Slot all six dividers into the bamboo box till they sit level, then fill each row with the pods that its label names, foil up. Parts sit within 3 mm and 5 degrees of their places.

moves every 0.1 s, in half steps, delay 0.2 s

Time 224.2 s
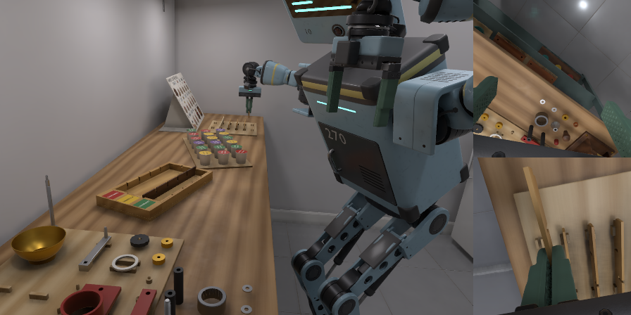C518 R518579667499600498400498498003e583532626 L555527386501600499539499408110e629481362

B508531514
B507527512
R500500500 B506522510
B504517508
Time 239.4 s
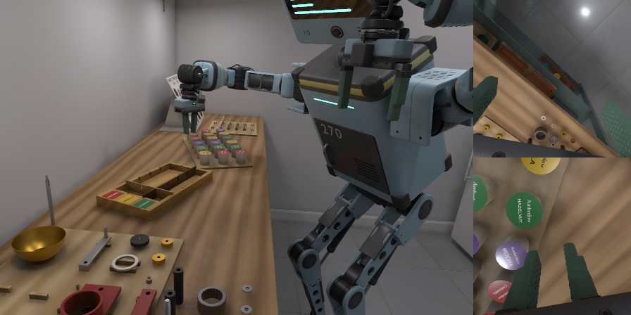C518 R463579562500600499431499428026e511531626 L563527405501600500546499411110e638481388

R542502603501518498500
R544502604501520498500
R544500604501520498500e589502546
R542500603500518500500e588508539
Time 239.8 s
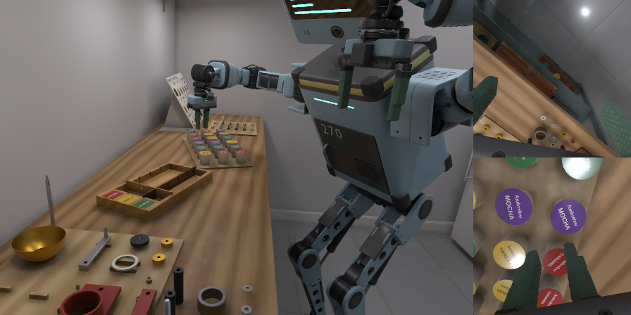C518 R472580585500600498421499438026e530531640 L563527405501600500546499411110e638481388

R543500601500518500500
R542500603501518498500
R544502604501520498500
R544502604501520498500e577508513
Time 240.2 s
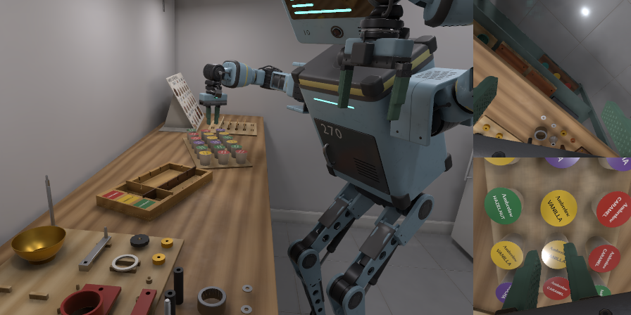C518 R481580607500600498413499450026e550532647 L563527405500600499546499411110e638481388

R543500601503518499500
R543500601502518501500
R544500604500520500500
R542500603500520500500e553502499
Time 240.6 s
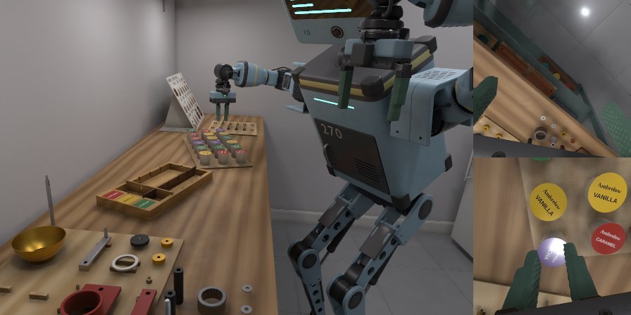C518 R491580629500600499407499463026e567532649 L563527405501600500546499411110e638481388

R542502603501518498500e542506498
R543502601501518498500e536502497
R543502601501518498500e534500496
R543500601502520501500e527498496
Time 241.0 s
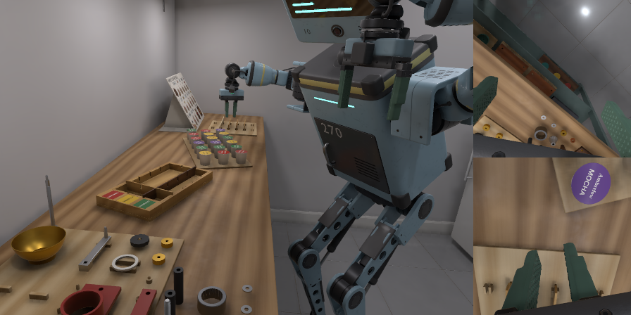C518 R500581652500600498403500477026e577533649 L563527405501600499546499411110e638481388

R543500601502520501500e517498498
R541500600501518498500e508500498
R539500592501516498500
R535500583500516500500
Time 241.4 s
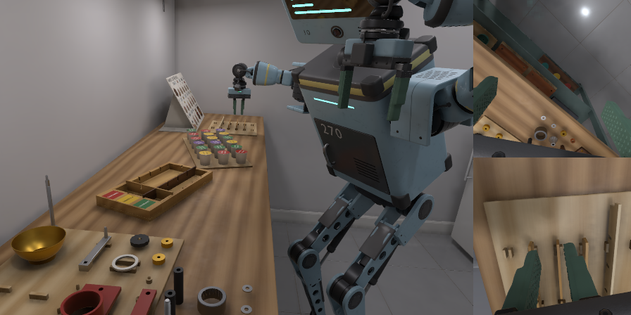C518 R509581675500600498400499492026e581533648 L563527405501600500546499411110e638481388

R528500565502512501500
R519502549503510499500
R509500525
hold
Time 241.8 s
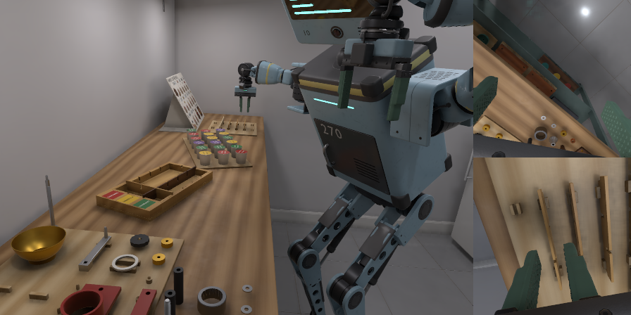C518 R516581691499600498400500502026e579531648 L563527405501600500546499411110e638481388

R500500500
hold
R500504500
R500524500499500502500
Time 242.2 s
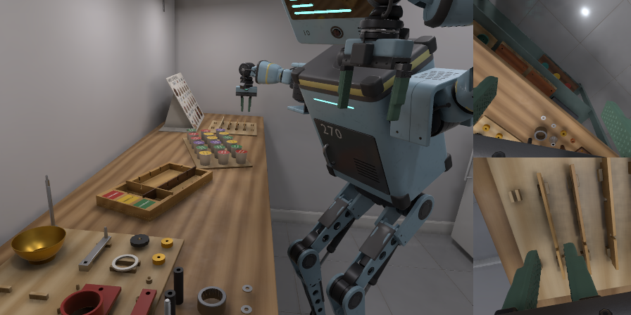C518 R517581693500600499400500504026e578531648 L563527405501600500546499411110e638481388

R500544500e505524498
R499558502e497530501
R497562501
R500554500
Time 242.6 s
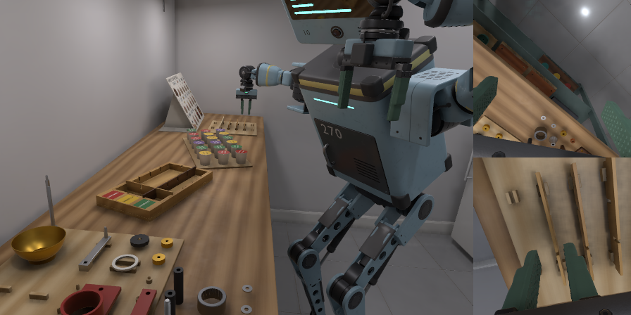C518 R517586693499600499400499504026e579534648 L563527404501600499546499411110e638481388

R500544500
R500532500
R500522500
hold
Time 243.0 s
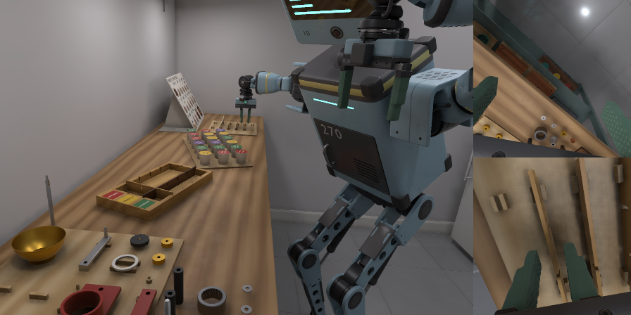C518 R517599693499600498400499504026e578538648 L563527405501600499546499411110e638481388

R500502500
R500500500499500502474
hold
R500500500500500500500
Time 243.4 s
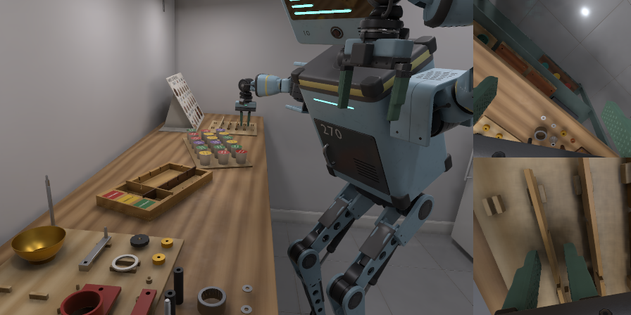C518 R517601693499600499400499504026e578539648 L563527405501600499546499411110e638481388

hold
hold
hold
R500482500e499500502
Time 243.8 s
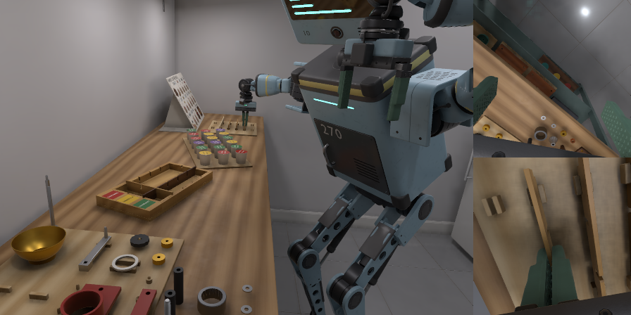C518 R517601693499600498400499504003e578539648 L563527405501600499546499411110e638481388

R500460500e499490502
R498440492500498500500e504478502
R493430480500496500500e506474501
R482436454500492500500e509480500
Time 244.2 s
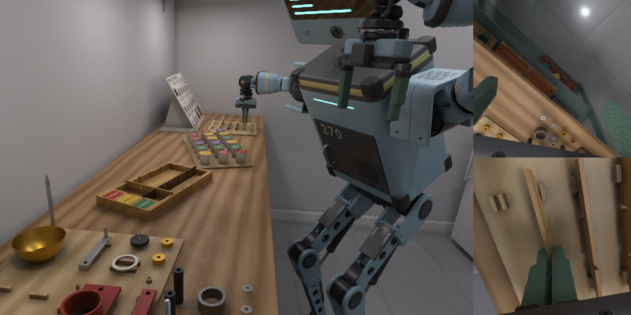C518 R517593693499600498400499503003e579537648 L563527405501600499546499411110e637481388

R471452427500488500500
R463472409500484500500
R461488404500484500500
R460498401498484499500e490506501
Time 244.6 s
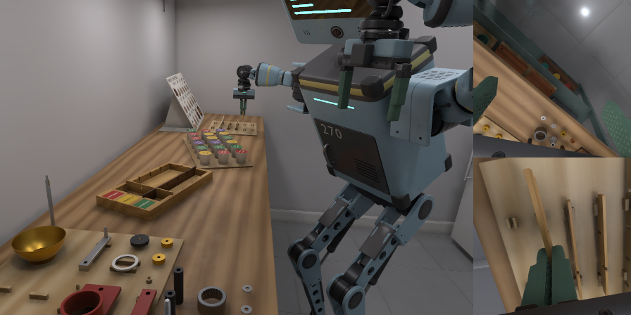C518 R512583681499600499400499496003e581533648 L563527405501600499546499411110e638481388

R459500400497484501500e483510502
R457500399499484502500e480506503
R459500400500484500500e473500504
R460500398500484500500e461500504
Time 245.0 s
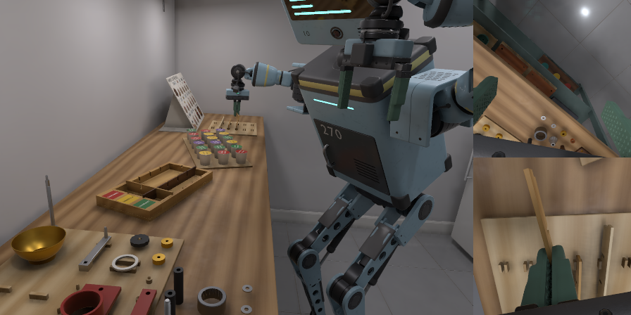C518 R502582657499600499402499483003e579534648 L563527405501600499546499411110e638481388

R461502399500484500500e455500503
R459500400499484502500e449498502
R459500400497484501500e441500500
R461498399497484501500e437498498
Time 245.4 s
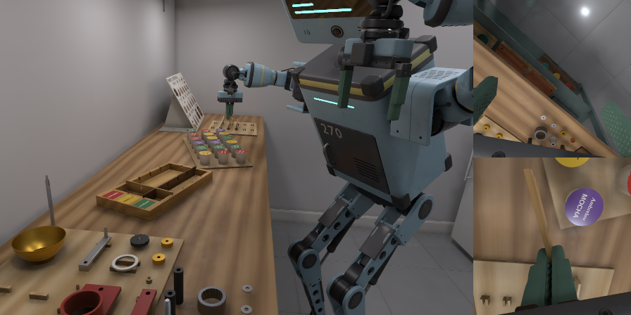C518 R494582634499600499404499471003e569533649 L563527405501600499546499411110e637481388

R463500400500484500500e434496496
R461500399500484500500e427496492
R462500398499484502500e417500485
R463498396499484502500
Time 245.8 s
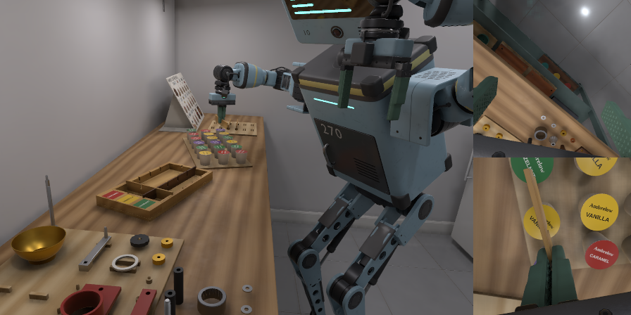C518 R486581612499600499409499459003e554533648 L563527405501600499546499411110e638481388

R465498397499484502500
R465500397500484500500
R467500398500484500500
R467500398498484499500
